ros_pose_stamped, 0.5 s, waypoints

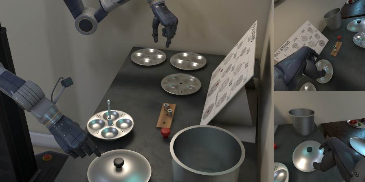R 471 -312 112, 29 41 -87, 82 -57 0, 34, tips 14 13 124, 15 81 125, 6 43 74, -10 40 66, -21 39 60. L 532 218 213, -5 -13 -99, -87 50 -2, 29, tips 15 -16 124, 15 -78 126, 6 -44 74, -10 -40 66, -21 -39 60. Base. Camera 898 -1080 884, -29 78 -55, 94 33 -3
right_pose: {position: {x: 0.4710, y: -0.3120, z: 0.1124}, orientation: {x: -0.857, y: -0.446, z: -0.231, w: 0.118}}
right_gripper: {position: 0.0339}
right_thumb: {thumb_x: 0.0145, thumb_y: 0.0132, thumb_z: 0.1238}
right_index: {index_x: 0.0148, index_y: 0.0807, index_z: 0.1251}
right_middle: {middle_x: 0.0062, middle_y: 0.0434, middle_z: 0.0743}
right_ring: {ring_x: -0.0096, ring_y: 0.0403, ring_z: 0.0662}
right_little: {little_x: -0.0212, little_y: 0.0388, little_z: 0.0597}
left_pose: {position: {x: 0.5320, y: 0.2178, z: 0.2134}, orientation: {x: 0.500, y: -0.863, z: 0.042, w: 0.053}}
left_gripper: {position: 0.0293}
left_thumb: {thumb_x: 0.0148, thumb_y: -0.0163, thumb_z: 0.1245}
left_index: {index_x: 0.0151, index_y: -0.0777, index_z: 0.1258}
left_middle: {middle_x: 0.0060, middle_y: -0.0435, middle_z: 0.0740}
left_ring: {ring_x: -0.0098, ring_y: -0.0403, ring_z: 0.0660}
left_little: {little_x: -0.0210, little_y: -0.0393, little_z: 0.0596}
base: {forward: 0.0000, left: 0.0000, turn_left: 0.000}

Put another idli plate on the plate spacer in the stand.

right_pose: {position: {x: 0.4712, y: -0.3121, z: 0.1122}, orientation: {x: -0.857, y: -0.446, z: -0.231, w: 0.119}}
right_gripper: {position: 0.0341}
right_thumb: {thumb_x: 0.0145, thumb_y: 0.0129, thumb_z: 0.1239}
right_index: {index_x: 0.0148, index_y: 0.0809, index_z: 0.1251}
right_middle: {middle_x: 0.0062, middle_y: 0.0435, middle_z: 0.0747}
right_ring: {ring_x: -0.0097, ring_y: 0.0403, ring_z: 0.0655}
right_little: {little_x: -0.0209, little_y: 0.0388, little_z: 0.0597}
left_pose: {position: {x: 0.5997, y: 0.2520, z: 0.0818}, orientation: {x: 0.467, y: -0.884, z: 0.003, w: 0.006}}
left_thumb: {thumb_x: 0.0150, thumb_y: -0.0165, thumb_z: 0.1245}
left_index: {index_x: 0.0149, index_y: -0.0778, index_z: 0.1258}
left_middle: {middle_x: 0.0065, middle_y: -0.0435, middle_z: 0.0744}
left_little: {little_x: -0.0207, little_y: -0.0393, little_z: 0.0597}
base: {forward: 0.0001, left: 0.0001, turn_left: 0.000}
